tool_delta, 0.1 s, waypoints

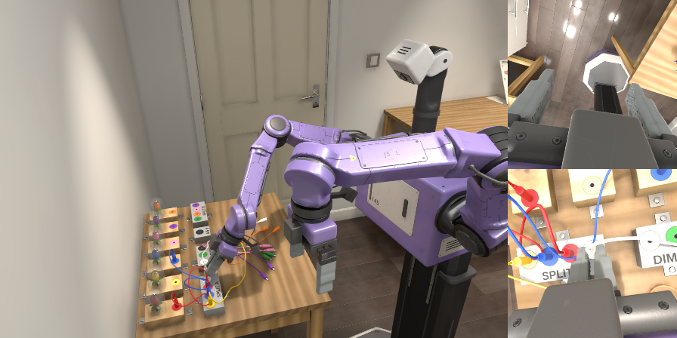R -181 815 879, -55 83 -12, -22 0 98, 10. L 78 500 534, 0 100 0, -36 0 93, 94. Base. Camera 882, -3 47 88, 100 6 0

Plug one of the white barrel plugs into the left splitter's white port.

R499498506500500500490 L500500500 B500500500
